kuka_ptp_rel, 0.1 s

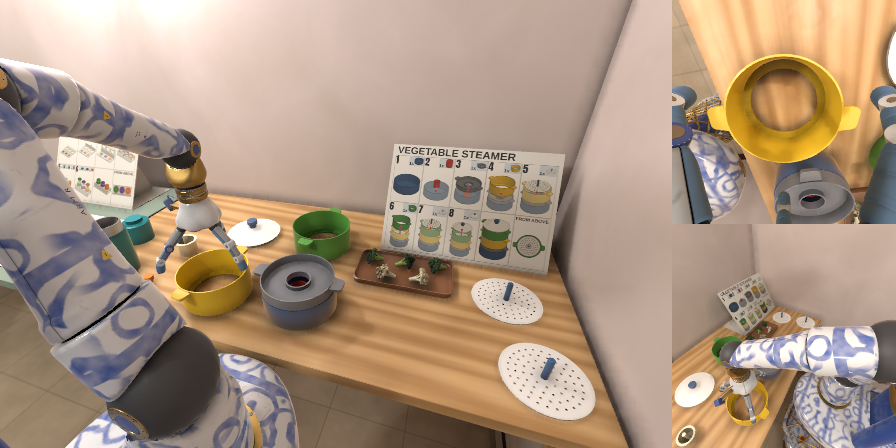R joints -90 29 -70 115 32 59 45, 382 217 111, 0 0 -100, 77 -64 0, 142, tips 0 -100 134, 87 50 135, -87 50 135. Torso joints 436. Base. Camera -88 -261 540, 81 29 -51, 32 -95 -3

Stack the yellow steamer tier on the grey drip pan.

PTP_REL {A1 1.98, A2 1.26, A3 2.29, A4 0.51, A5 1.65, A6 -1.44, A7 -1.45}
SET_thumb({thumb_x 0.0, thumb_y 1.5, thumb_z 1.5})
SET_index({index_x -1.4, index_y -1.1, index_z 1.5})
